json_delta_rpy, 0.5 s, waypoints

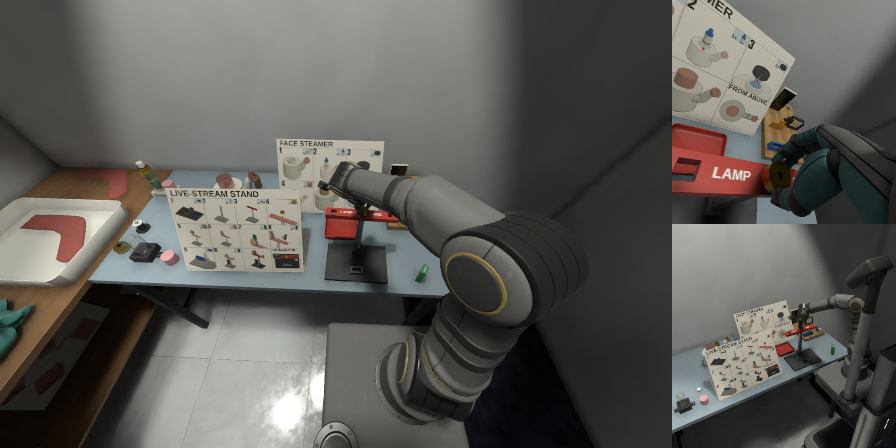R 464 103 1048, 0 2 -100, 80 -60 -2, 21, tips 3 24 103, 22 55 104, 6 58 105. Base. Head 2 52. Camera 15 163 1543, 62 2 -78, 4 -100 0

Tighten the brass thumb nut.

{"arm": {"position": {"x": 1.0, "y": -0.9, "z": 0.9}, "rotation": {"roll": -0.6, "pitch": -0.2, "yaw": -14.5}, "grip": 0.10, "thumb": {"thumb_x": 19.7, "thumb_y": 26.3, "thumb_z": -10.8}, "index": {"index_x": -3.5, "index_y": -9.5, "index_z": -3.3}, "middle": {"middle_x": -2.0, "middle_y": -16.0, "middle_z": -6.0}}, "base": {"forward": 0.0, "left": -0.2, "turn_left": 0.0}, "head": {"pan": -0.1, "tilt": -0.2}}
